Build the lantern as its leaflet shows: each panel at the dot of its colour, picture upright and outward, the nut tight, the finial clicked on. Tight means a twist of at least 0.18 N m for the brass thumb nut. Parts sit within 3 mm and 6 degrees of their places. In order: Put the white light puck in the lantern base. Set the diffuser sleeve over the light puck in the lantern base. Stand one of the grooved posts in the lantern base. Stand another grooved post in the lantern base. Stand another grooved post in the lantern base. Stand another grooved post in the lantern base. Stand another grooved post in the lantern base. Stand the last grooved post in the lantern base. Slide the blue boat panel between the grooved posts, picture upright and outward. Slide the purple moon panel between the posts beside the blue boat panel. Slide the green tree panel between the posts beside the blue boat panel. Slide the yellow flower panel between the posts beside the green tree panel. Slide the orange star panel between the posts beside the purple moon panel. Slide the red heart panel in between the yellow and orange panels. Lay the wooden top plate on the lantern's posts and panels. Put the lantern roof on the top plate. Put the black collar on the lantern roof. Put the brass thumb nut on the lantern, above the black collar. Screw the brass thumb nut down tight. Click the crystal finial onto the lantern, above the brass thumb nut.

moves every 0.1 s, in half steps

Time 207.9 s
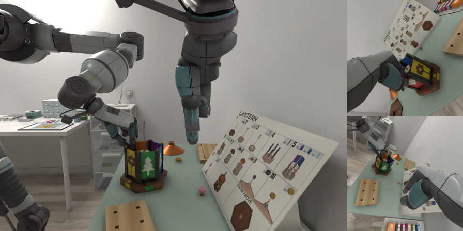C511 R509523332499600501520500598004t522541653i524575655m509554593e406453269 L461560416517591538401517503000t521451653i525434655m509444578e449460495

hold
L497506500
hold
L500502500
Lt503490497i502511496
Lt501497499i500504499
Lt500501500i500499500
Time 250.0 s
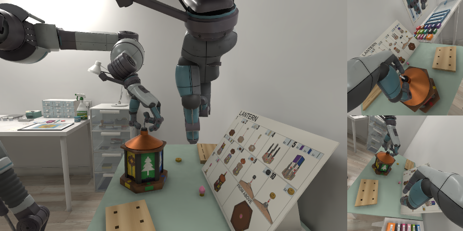C511 R509523332499600501520500598004t522541653i524575655m509554593e406452269 L476545414499600500409499542020t524470633i525414635m509445591e435448533

L500476500m500500503
L501458504
L514456520m500500501e487464515
L522470534e483468522
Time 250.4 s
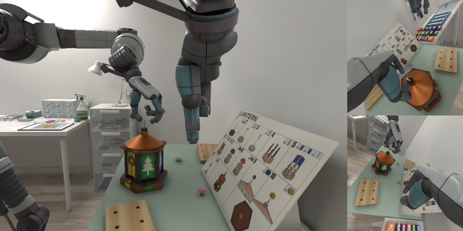C511 R509523332499600501520499598004t522541653i524575655m509554593e406452269 L478538417499600500409499542019t524470633i525414635m509446593e433444535

L518484527
hold
hold
L501500499
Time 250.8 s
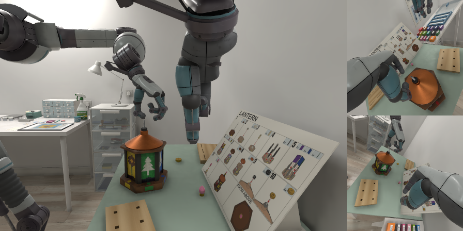C511 R509523333499600501520500598004t522541653i524575655m509554593e406453269 L479537419499600499409499543019t524470633i525414635m509446593e431441537

hold
hold
Lt500500501i500499502
Lt501506509i500490512m499499514
Lt501520519i501473519m498482542
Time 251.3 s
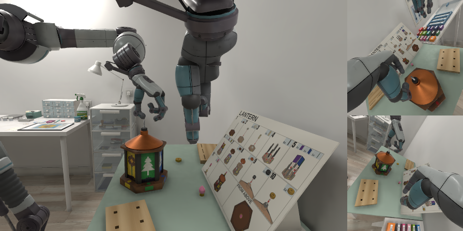C511 R509523333499600501520500598004t522541653i524575655m509554593e406453269 L479537419499600499409499542022t524471636i525411640m508446597e431441537

Lt499534517i506464514m499455555
Lt499531509i507474505m501430541
Lt498522501i506489501m502452519
Lt498510499i503496500m502473502
